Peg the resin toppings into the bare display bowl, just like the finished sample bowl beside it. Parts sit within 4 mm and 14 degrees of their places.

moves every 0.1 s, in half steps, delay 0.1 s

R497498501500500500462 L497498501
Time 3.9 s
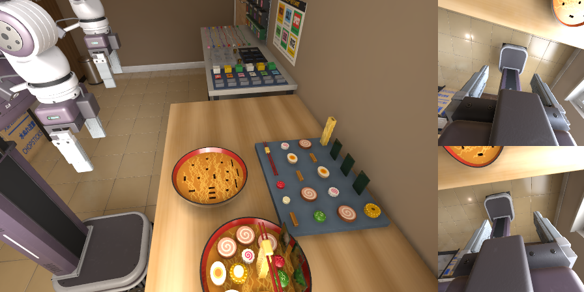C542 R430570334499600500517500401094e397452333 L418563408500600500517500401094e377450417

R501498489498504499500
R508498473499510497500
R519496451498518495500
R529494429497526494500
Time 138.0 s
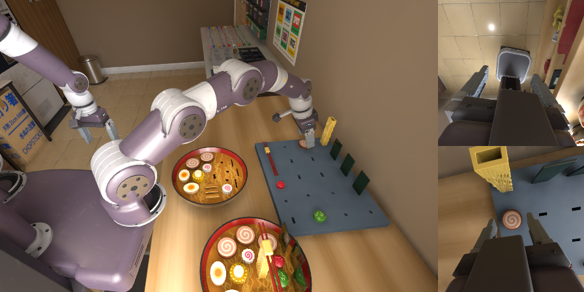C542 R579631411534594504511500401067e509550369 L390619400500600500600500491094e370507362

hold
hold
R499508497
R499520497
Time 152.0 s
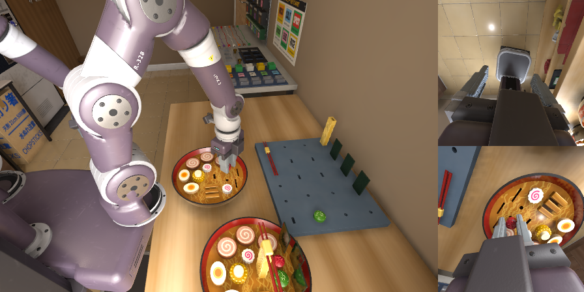C542 R502621366500600500437500422024e473504343 L390619400500600500600500491094e369508361

R500508500
R498508499501500498500
R498508499
R498508499
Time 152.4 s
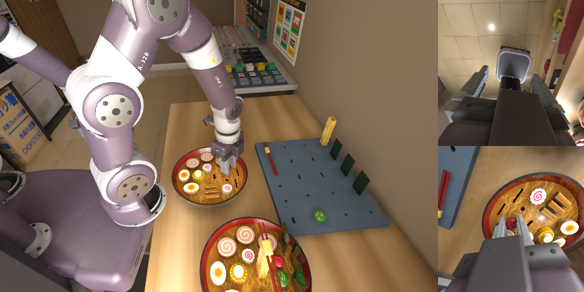C542 R502623367501600500437500422024e475506345 L390619400500600500600500491094e369508361

R499510497
R499510497
R500508500
R500504500
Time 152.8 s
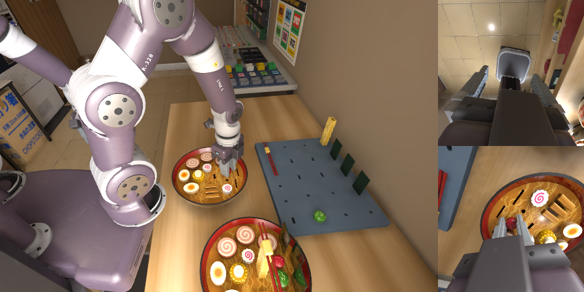C542 R502626367501600500437500422024e476507346 L390619400500600500600500491094e369508361

R498502499
hold
hold
R500498500
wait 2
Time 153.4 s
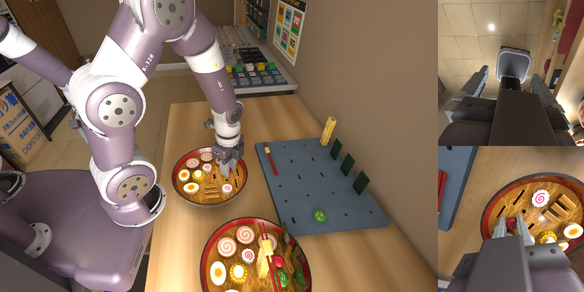C542 R503626367501600500437500422024e477507346 L390619400500600500600500491094e369508361

hold
R498498499500500500510
R498498499500500500507
hold
hold
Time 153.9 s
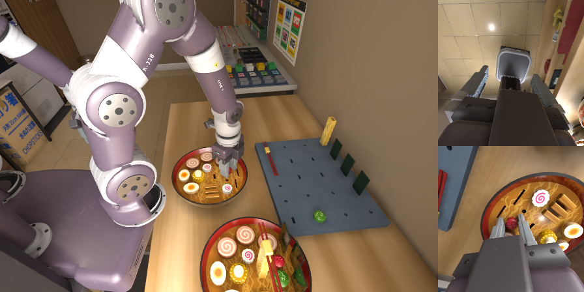C542 R503626367501600500437500422031e477507346 L390619400500600500600500491094e369508361

R498492499
R497478498
R500460496500496500500
R513442489500488500500
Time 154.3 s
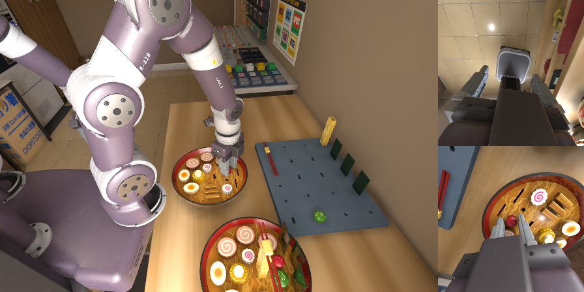C542 R503622367501600500438500422031e475506345 L390619400500600500600500491094e369508361

R525438484500478500517
R535452478500470500500
R540468474498466499500
R542480475498466499500
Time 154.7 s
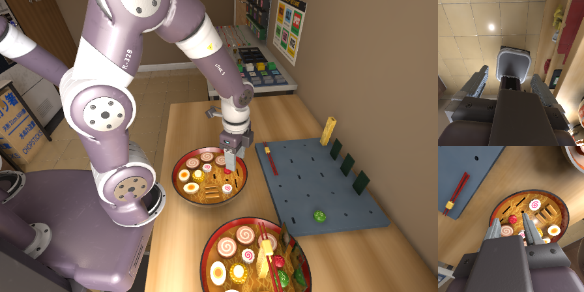C542 R509611363501600500453501412048e470501338 L390619400500600500600500491094e369508361

R543486476498464499500
R544490474500464500500
R542492475500464500500
R540496474498464499500
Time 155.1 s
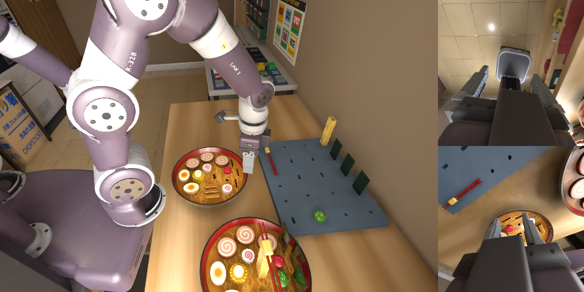C542 R520609357500600501482501402048e475502336 L390619400500600500600500491094e369508361

R542498475498464499500
R542500475498464499500
R542502475498464499500
R542502475499466497500
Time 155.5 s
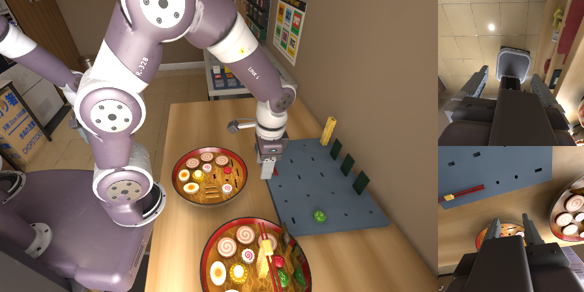C542 R528609353500600500507500400048e480504335 L390619400500600500600500491094e369508361

R542504475501466498500
R542506475500464500500
R542508475498464499500
R542508475499464497500
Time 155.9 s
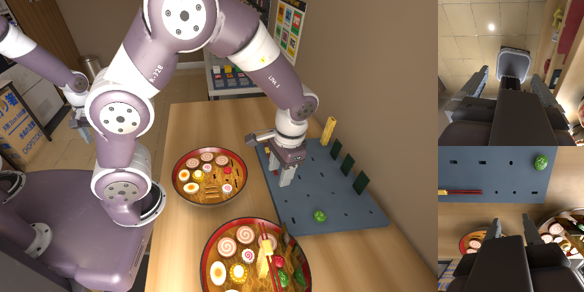C542 R538610347500600500533500406048e487507334 L390619400500600500600500491094e369508361

R541508477499464497500
R542510475498464499500
R542514475498464499500
R542516475501466498500
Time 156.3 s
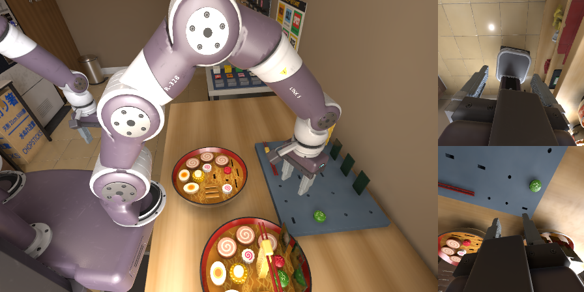C542 R548613342500600500558500419048e494511332 L390619400500600500600500491094e369508361

R542516475501466498500
R541518477499464497500
R542522475498464499500
R542526475498464499500
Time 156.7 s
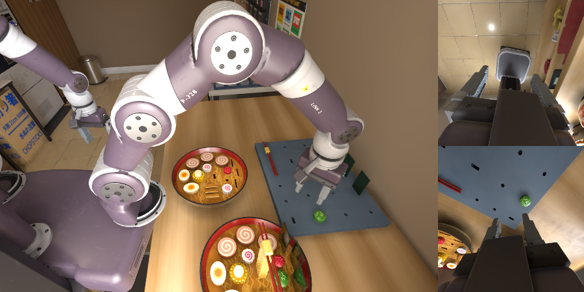C542 R557617337500600500578500437048e502517330 L390619400500600500600500491094e369508361

R538532478499466497500
R533542482501472498500
R524546486501480498500
R511540492
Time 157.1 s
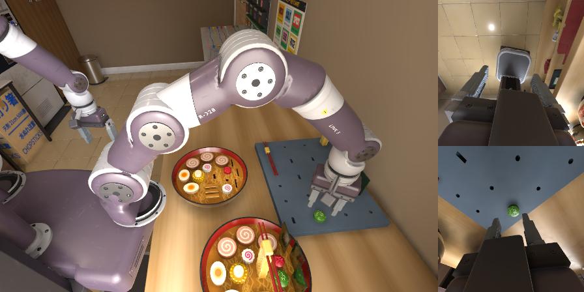C542 R566627332500600501591501459048e512527328 L390619400500600500600500491094e369508361

R501526498498498499500
R497510501
hold
hold
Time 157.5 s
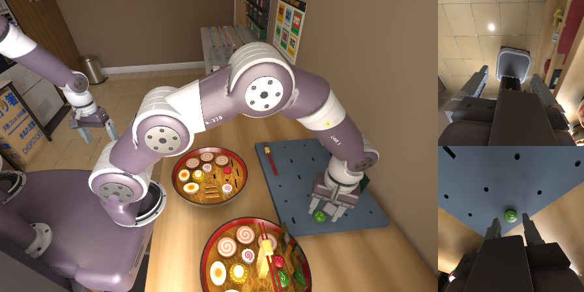C542 R567631332500600500591500460048e513529328 L390619400500600500600500491094e369508361

hold
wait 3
R497512501
R498524503
R499526502
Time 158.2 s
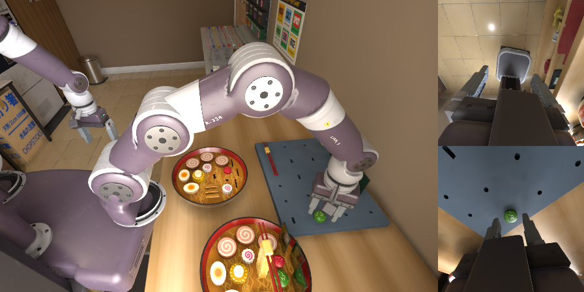C542 R566633333500600500591500459048e514531328 L390619400500600500600500491094e369508361

R498520499
R498510499
hold
hold
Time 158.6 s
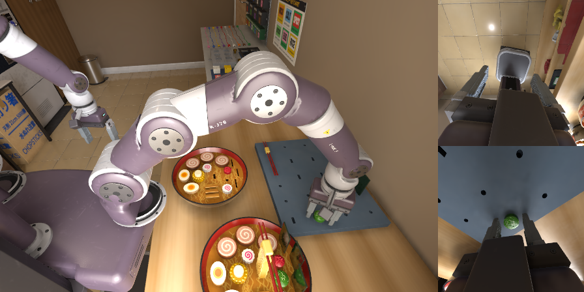C542 R566637333500600500591500459048e515533329 L390619400500600500600500491094e369508361

R498496499501500498460
R498496499501500498460
R498498499500500500469
hold
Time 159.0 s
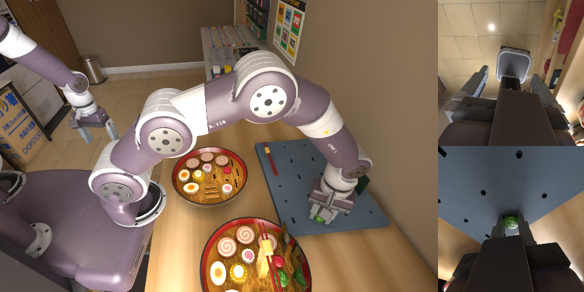C542 R566637333501600500591500459030e515532328 L390619400500600500600500491094e369508361

R498494499
R498478499
R495460502
R480446507
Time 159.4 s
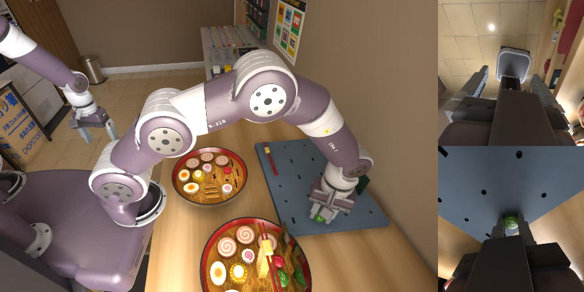C542 R567635333500600500591500459030e514531328 L390619400500600500600500491094e369508361

R460440514
R433444525
R412456533
R402466536
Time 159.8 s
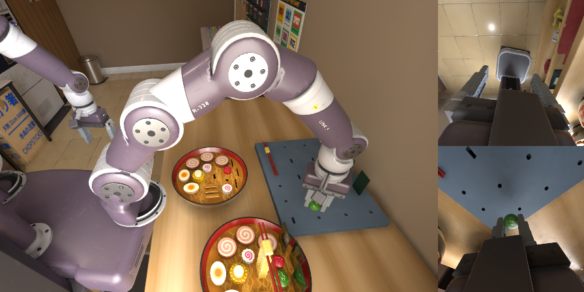C542 R558624336501600500591499459030e505521330 L390619400500600500600500491094e369508361

R399474537
R398480539
R397484541
R397488541
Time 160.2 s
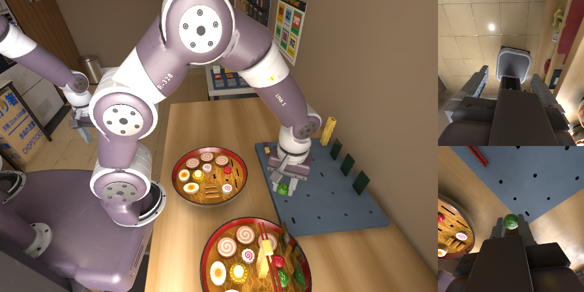C542 R537618344501600500591499459030e490509333 L390619400500600500600500491094e369508361

R398490539
R396494538
R399498537
R413504532
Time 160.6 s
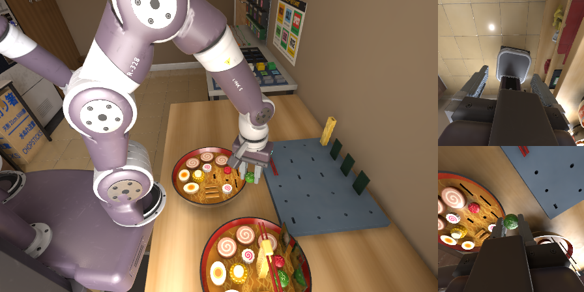C542 R515616353501600500591499459030e475503335 L390619400500600500600500491094e369508361

R433510525
R463520513
R488526505
R498518499
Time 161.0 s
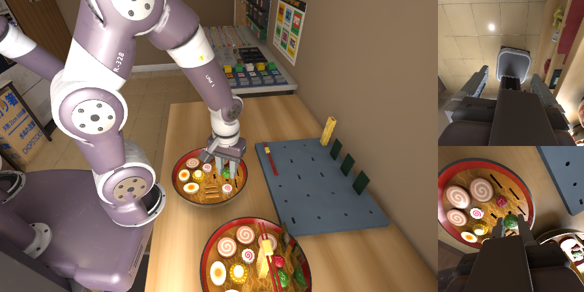C542 R501618358501600500591499460030e469502337 L390619400500600500600500491094e369508361

R498504499
hold
hold
hold
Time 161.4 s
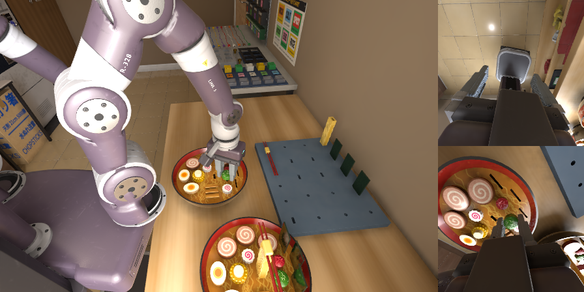C542 R501620358500600500591500460030e471503338 L390619400500600500600500491094e369508361

hold
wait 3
R498502499
R500506500503500499500
R502508501
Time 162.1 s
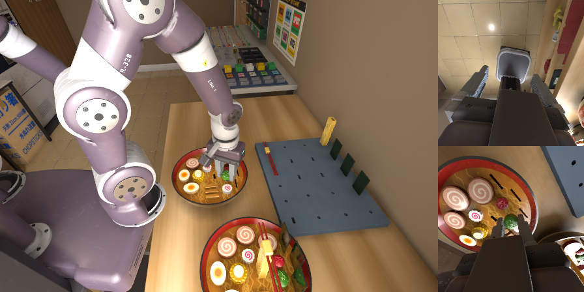C542 R501621358500600500591500460030e471503338 L390619400500600500600500491094e369508361

R500508500503500499500
R498508499
R497508498
R498508499
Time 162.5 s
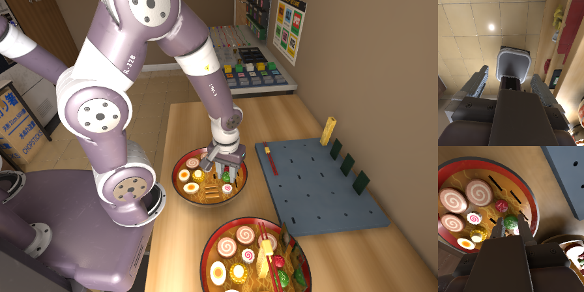C542 R501623358501600502591500459030e473504339 L390619400500600500600500491094e369508361

R498510499
R498510499
R498508499
R498506499
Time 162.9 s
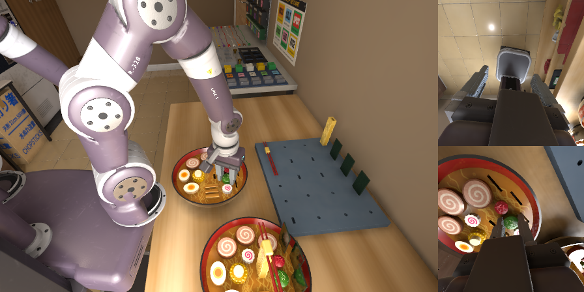C542 R501626358501600502591500459030e475505340 L390619400500600500600500491094e369508361

hold
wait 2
R500498500
hold
hold
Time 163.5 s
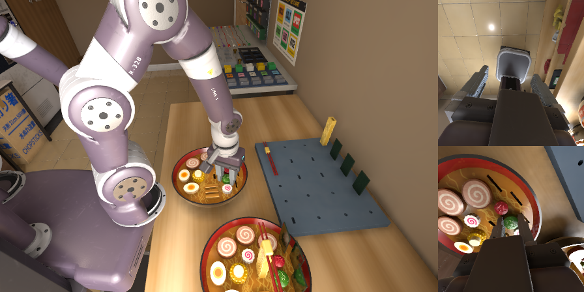C542 R501626358501600502591500459030e475506340 L390619400500600500600500491094e369508361

hold
R498498499500500500510
R498498499500500500507
hold
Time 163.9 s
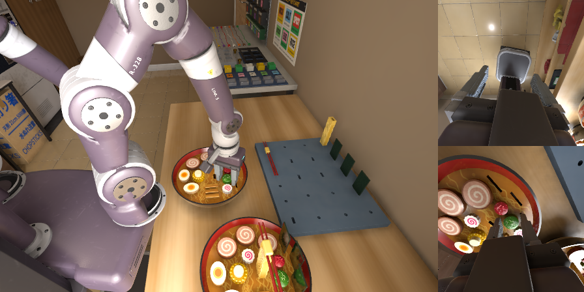C542 R501626358501600502591500459040e475506340 L390619400500600500600500491094e369508361

R498488499
R497472498
R504456497501502498500
R515446502501504498500
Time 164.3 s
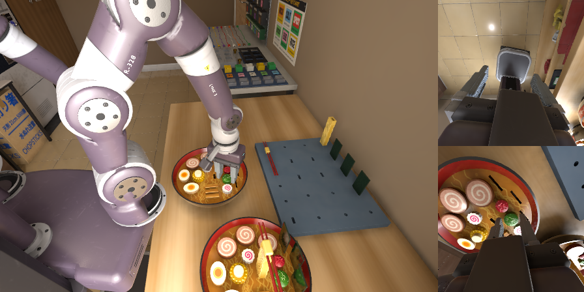C542 R501622358501600502591500459037e473504339 L390619400500600500600500491094e369508361

R542450507502512497500
R574458512505522496519
R591470514506528494500
R599480516505530491500
